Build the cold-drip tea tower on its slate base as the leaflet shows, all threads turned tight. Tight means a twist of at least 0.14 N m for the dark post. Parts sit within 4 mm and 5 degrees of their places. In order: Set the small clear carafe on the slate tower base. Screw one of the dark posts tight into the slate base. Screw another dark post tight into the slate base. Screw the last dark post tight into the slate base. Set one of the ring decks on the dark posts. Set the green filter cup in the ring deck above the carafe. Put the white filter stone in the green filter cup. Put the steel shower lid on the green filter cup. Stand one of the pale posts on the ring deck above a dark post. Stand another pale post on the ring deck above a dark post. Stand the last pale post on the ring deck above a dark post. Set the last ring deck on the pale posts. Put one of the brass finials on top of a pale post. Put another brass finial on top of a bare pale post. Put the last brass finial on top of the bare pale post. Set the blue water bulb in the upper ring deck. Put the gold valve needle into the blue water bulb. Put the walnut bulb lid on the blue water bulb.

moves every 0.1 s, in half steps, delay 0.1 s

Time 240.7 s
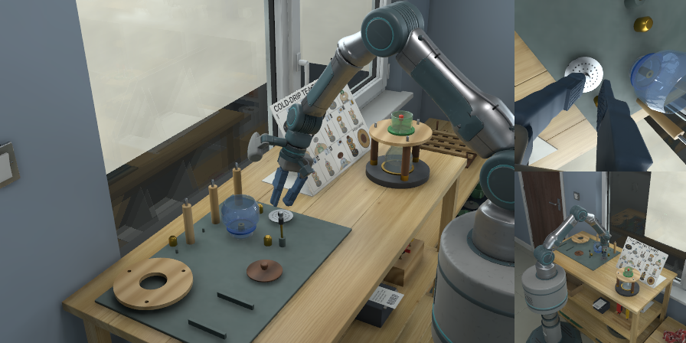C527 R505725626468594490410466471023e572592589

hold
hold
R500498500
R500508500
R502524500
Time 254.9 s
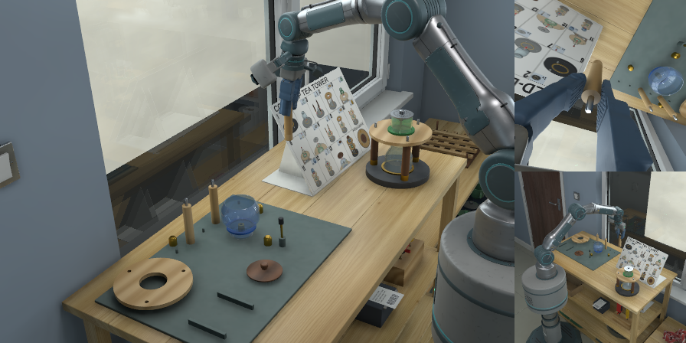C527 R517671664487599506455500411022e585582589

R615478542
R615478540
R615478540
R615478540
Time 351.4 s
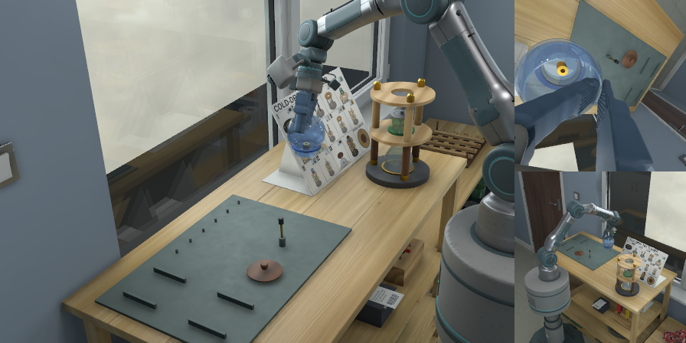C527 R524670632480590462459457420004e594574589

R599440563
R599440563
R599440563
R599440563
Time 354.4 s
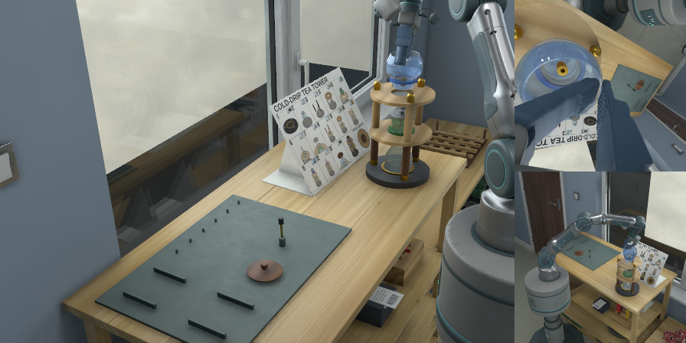C527 R597645681480590462459457420004e624582611

R501520496
R501520496
R500520498
R500520498
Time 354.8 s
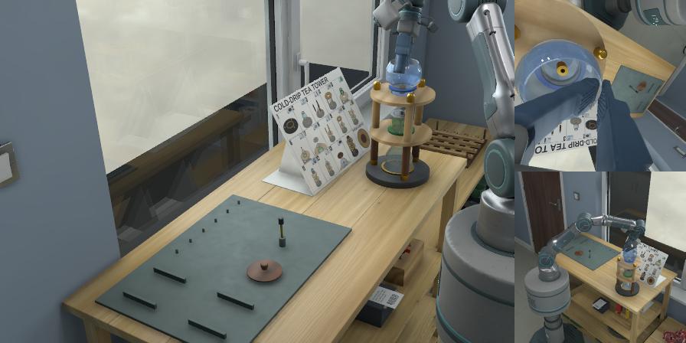C527 R597652681480590462459457420004e624583612

R501510496
R501500496
hold
hold
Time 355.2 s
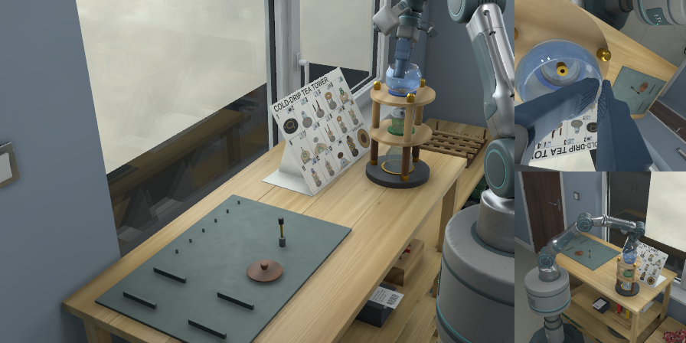C527 R597654681480590462458457420004e624583612

R501500496500500500516
hold
hold
hold
hold
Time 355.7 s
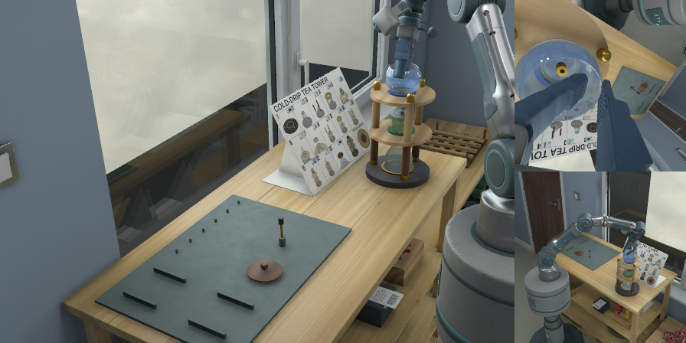C527 R597654681481590462458457420022e624583612

hold
R501496496
R499494494
hold
R499494494
hold
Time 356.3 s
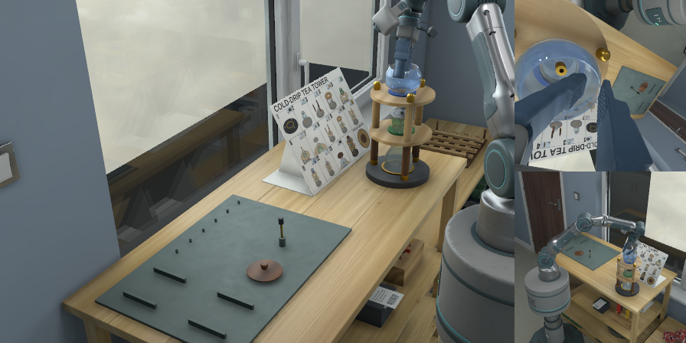C527 R597654681481590462458457420022e624582612

hold
hold
R501474496
R501446496
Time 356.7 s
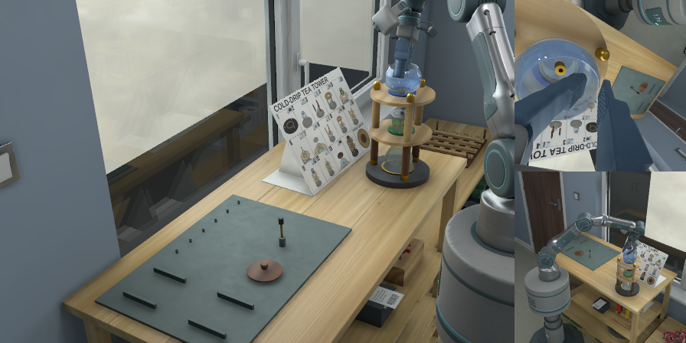C527 R597654680481590462458457420022e624582612

R499412494
R494396489
R480402474502500500500
R465428457502500498504
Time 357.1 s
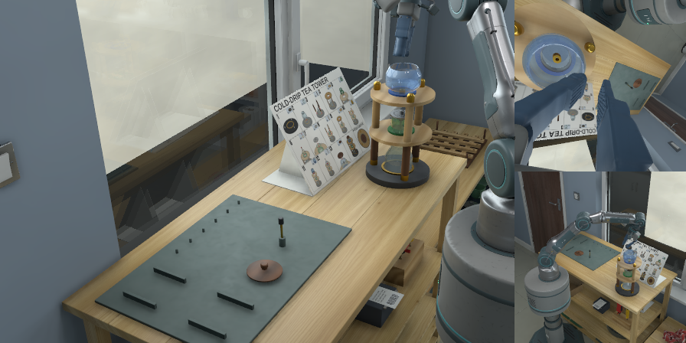C527 R595633679480591463458458420022e623580609

R446472438505500497500
R431516427507498495500
R426544422509500495500
R426558424511500496500
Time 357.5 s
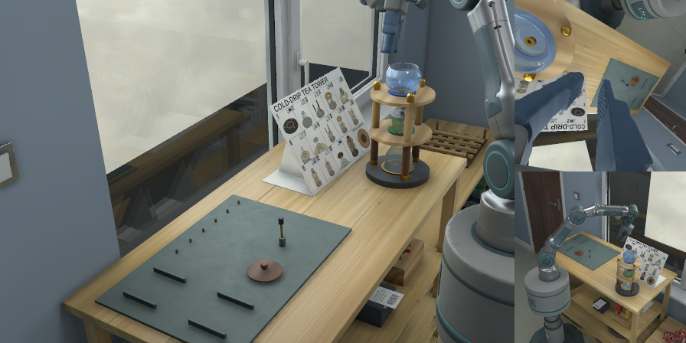C527 R583633667483593466458462418026e620572599

R426562424511500498500
R426562424509500497500
R428562425509500495500
R426562424511500496500
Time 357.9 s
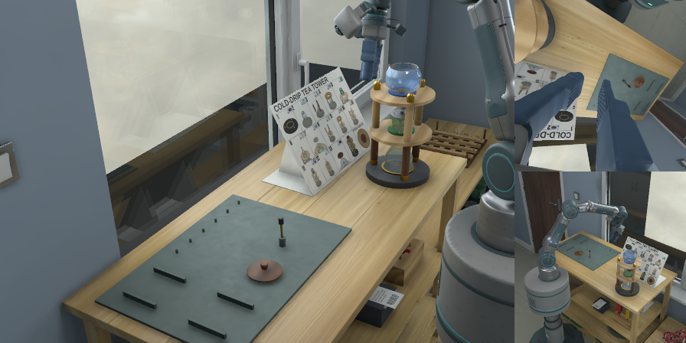C527 R567647651487595472456469415026e615565585

R426562422511500496500
R426562422511500498500
R426564424511500498500
R428562425511500498500
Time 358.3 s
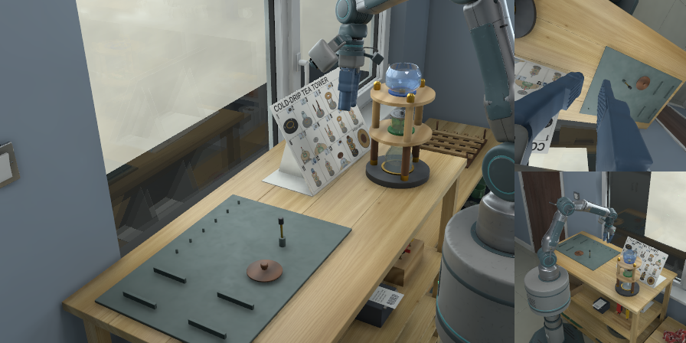C527 R549663633491598481456479413026e608562575

R426562422509500495500
R426562422509502495500
R426564424511502498500
R428564425511500498500
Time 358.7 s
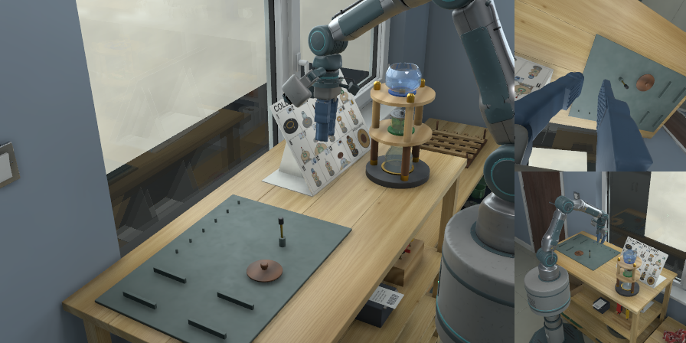C527 R535675619495599488454487412026e601563572

R426562424509500497500
R426562424509500497500
R426562424509500497500
R429564427509500497500
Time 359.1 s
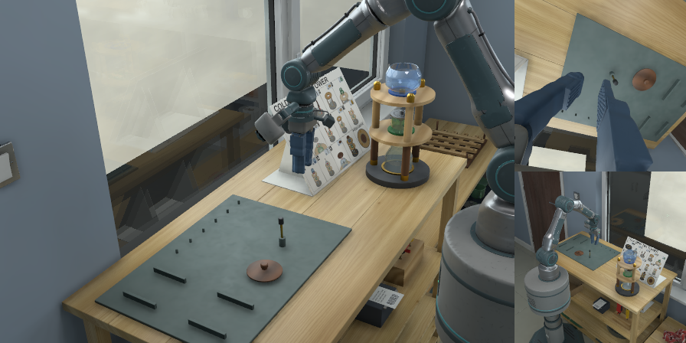C527 R519689603498600495454495411026e589567568

R443570440509500497500
R458574458506500499500
R479566478
R495550493
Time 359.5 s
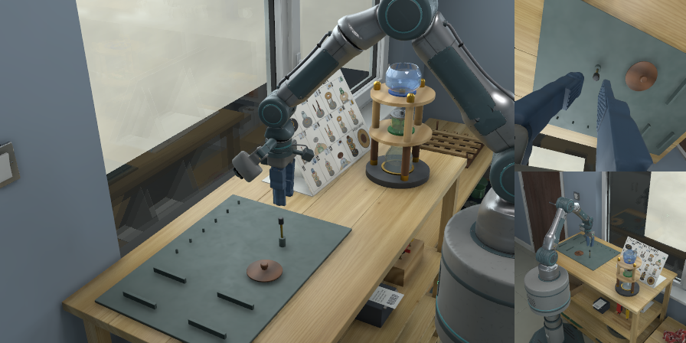C527 R507705591501600501454501411026e575575565

R502526500
hold
hold
hold
hold
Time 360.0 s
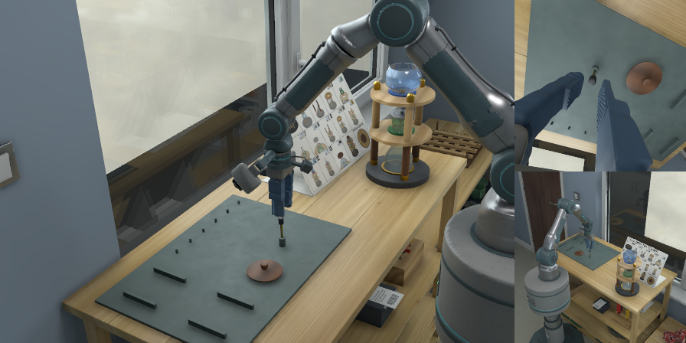C527 R507710591500600500454500411026e571579566

hold
R503496505
hold
R504498503
hold
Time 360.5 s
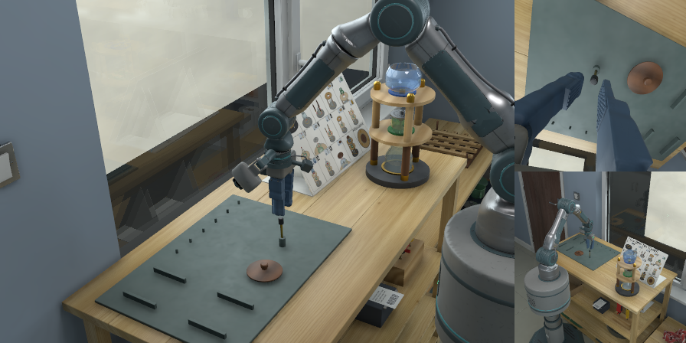C527 R507710592500600500454500411026e571579566

hold
R502518502
R502538502
R502544502
R502536502
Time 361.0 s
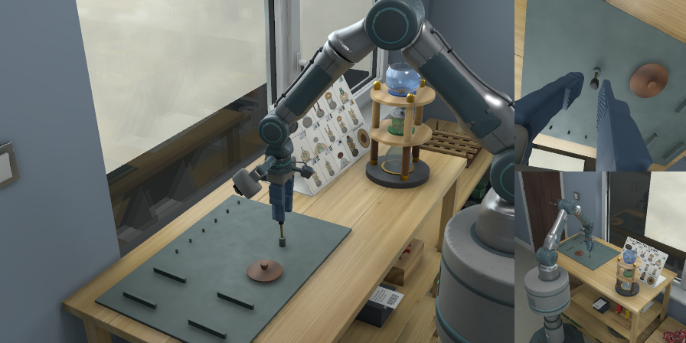C527 R507716592500600500454500411026e569581567

R504522501
hold
R502498500
R502498500500500500483
R502498500
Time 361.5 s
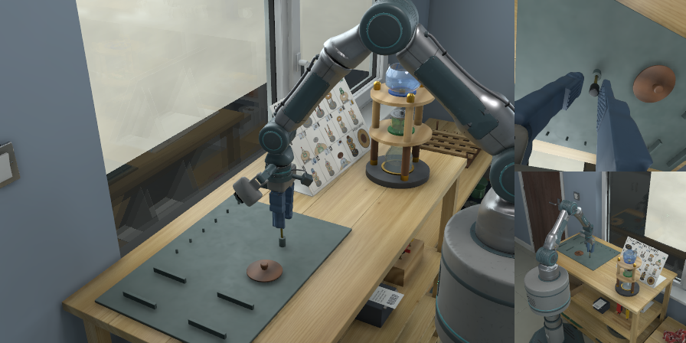C527 R507720592500600500454500411026e566584568

hold
hold
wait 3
R502498500500500500490
hold
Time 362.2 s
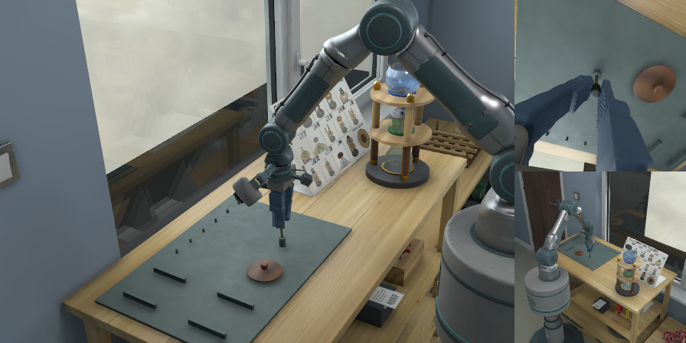C527 R507720592500600500454500411013e566584568

hold
hold
hold
R504472501
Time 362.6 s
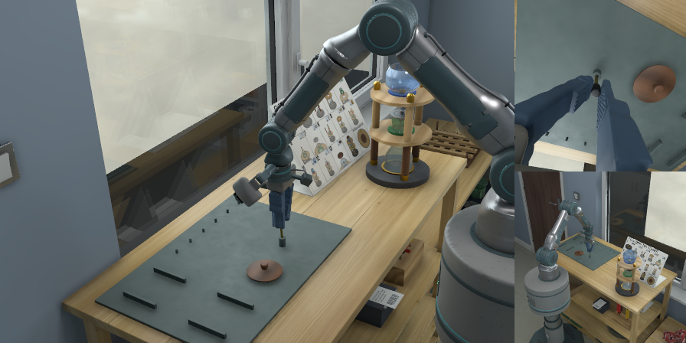C527 R507720592500600500454500411012e566584568

R504444501
R512414510
R525400522
R547402547
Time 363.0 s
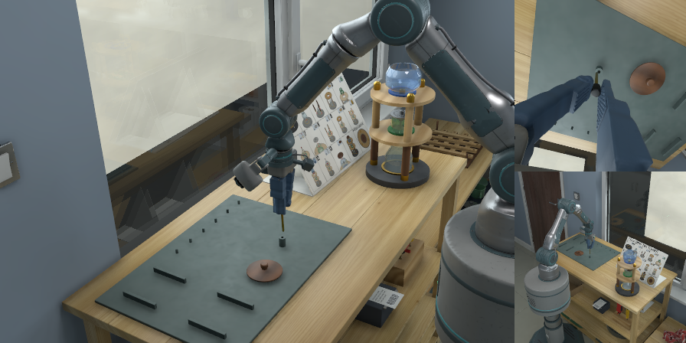C527 R509704595500600500454500411012e575576566

R566416566
R574426578
R576428580
R576428580
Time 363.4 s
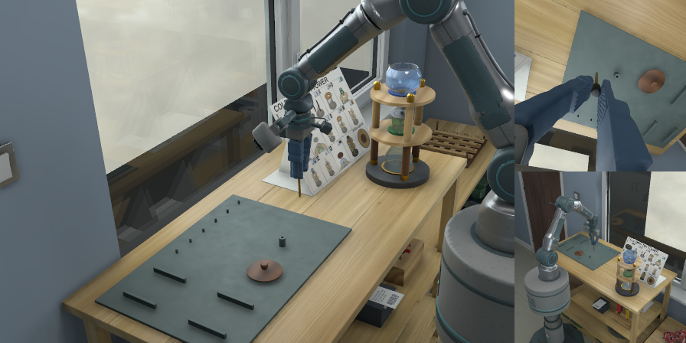C527 R522690608499600500454499411012e586569568

R576428578
R576428578
R576428578
R578428578
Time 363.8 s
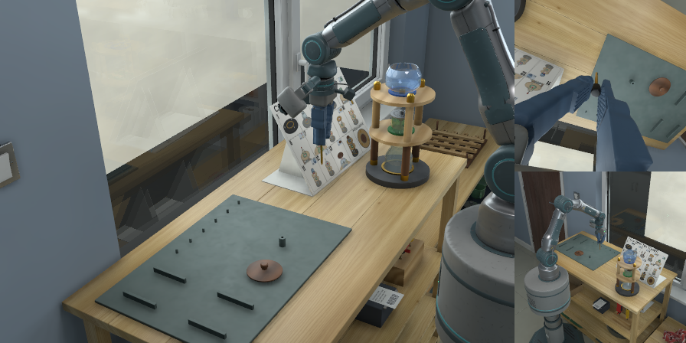C527 R537675624499600499454499411012e599563570

R576426580
R576426578
R576428578
R576428578
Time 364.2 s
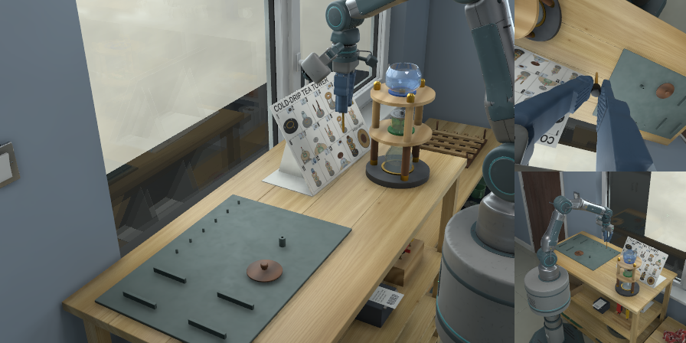C527 R553659641499600499454499411012e609561571

R576428578501500496500
R574428578
R574428578
R574428576
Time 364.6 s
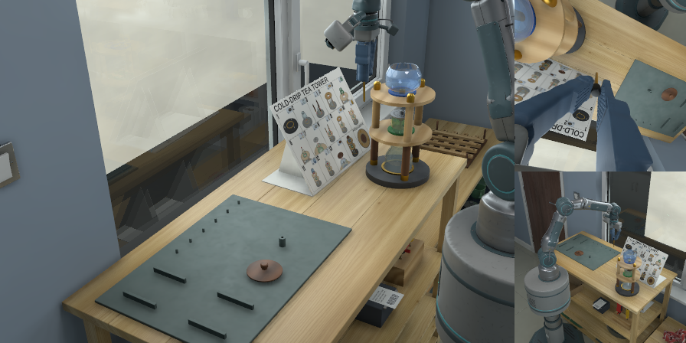C527 R569644658500600499454499411012e614561576

R575428574
R574428576
R574430576
R572444575
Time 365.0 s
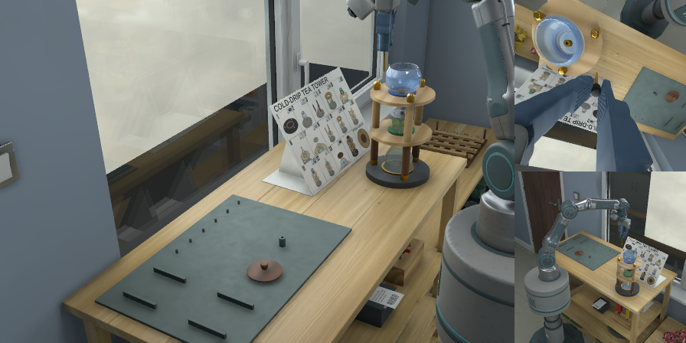C527 R585629675500600499454499411012e617564585

R571464571
R557506558
R540546541
R521574522
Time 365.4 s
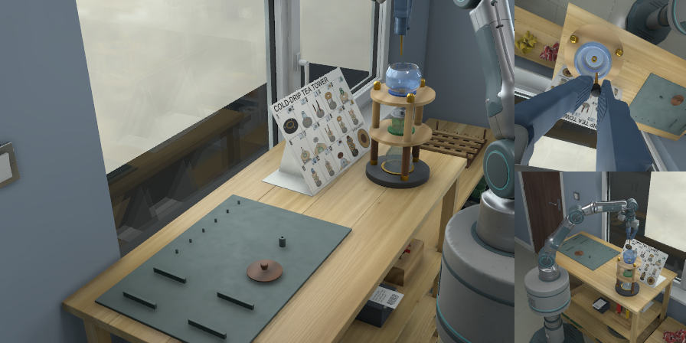C527 R599626690500600499454499411012e620571597

R509582508
R504570501
R503552496
R501528496
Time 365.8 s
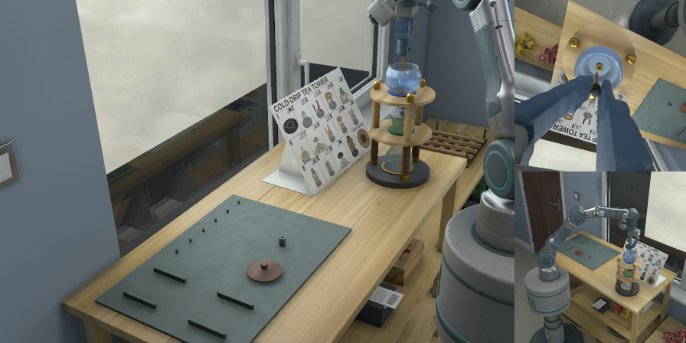C527 R601643692501600499454500411012e621572599

hold
hold
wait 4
R499496494
hold
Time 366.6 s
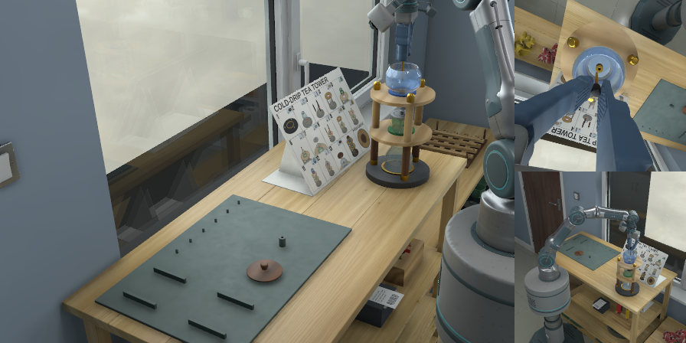C527 R601645692501600499454500411012e621572599

hold
R501498496
hold
R503504494502500502500
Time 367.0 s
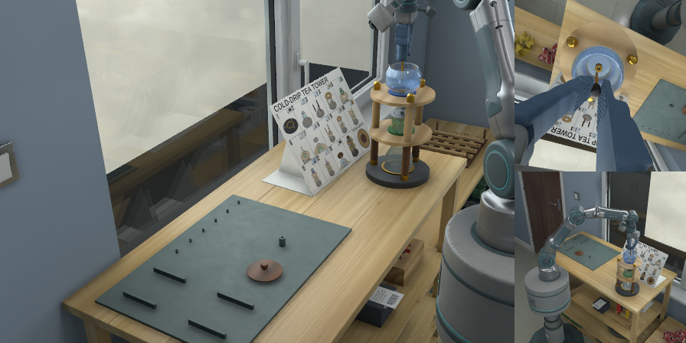C527 R601645691501600499454500411012e621572599

R506516489503500505500
R506524487505500507500
R504524490
R501522496
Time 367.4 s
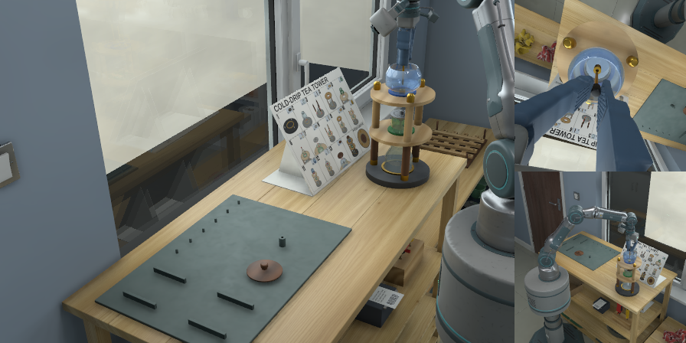C527 R602649690497600502454500411012e623570596

R500524498
R500526498
R501526496
R501522496
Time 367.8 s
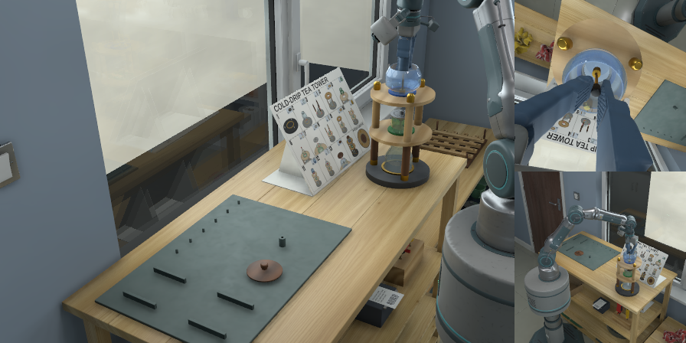C527 R602654690497600501454500411012e623570597

hold
hold
hold
R501496496500500500510
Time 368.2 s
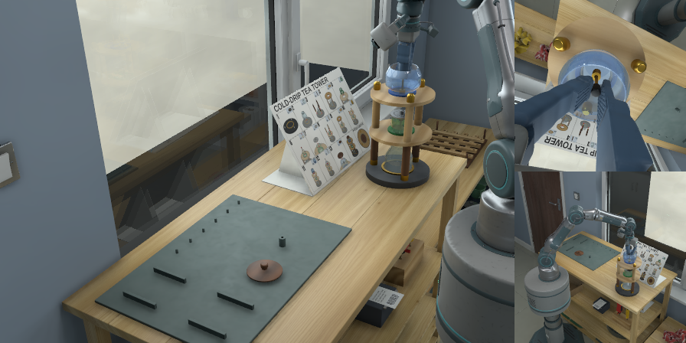C527 R602657690497600502454500411012e623571598

R500496498500500500503
hold
R501498496
R499494494
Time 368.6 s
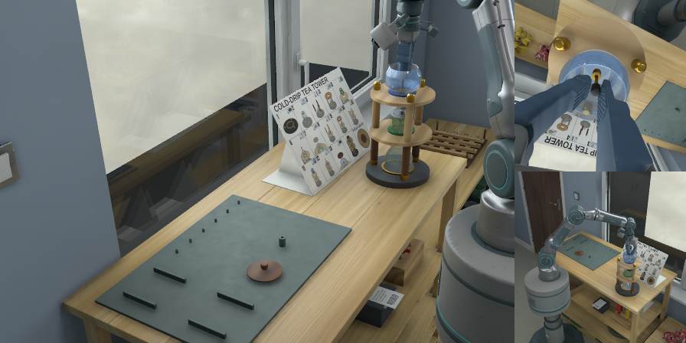C527 R602657690497600501454500411015e623571598

R499484494
R499472494
R499462494
R501466494
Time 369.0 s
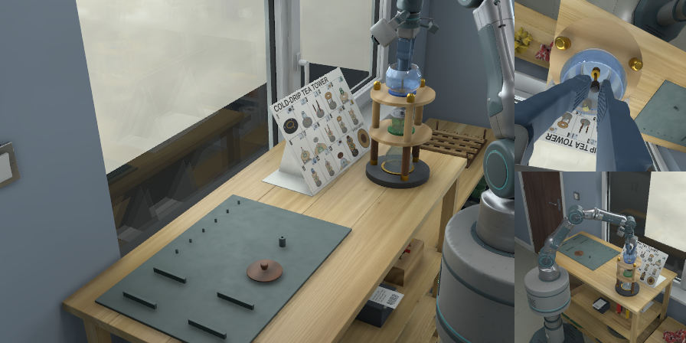C527 R601652689497600502454500411015e623570596

R501480496
hold
hold
hold
